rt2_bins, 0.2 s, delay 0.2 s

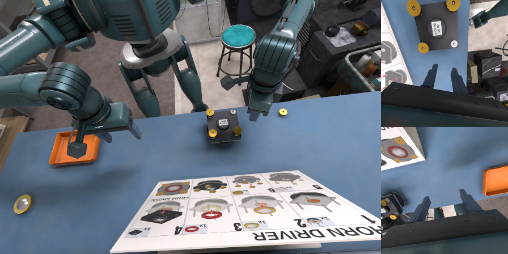R 428 -190 164, -1 0 -100, -34 -94 1, 72. L 502 171 110, 0 0 -100, -77 64 0, 33. Base. Camera 705 -56 587, -45 8 -89, 41 90 -13

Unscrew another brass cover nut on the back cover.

0 128 128 128 128 128 128 88 127 97 128 128 128 47 178 128 128 128
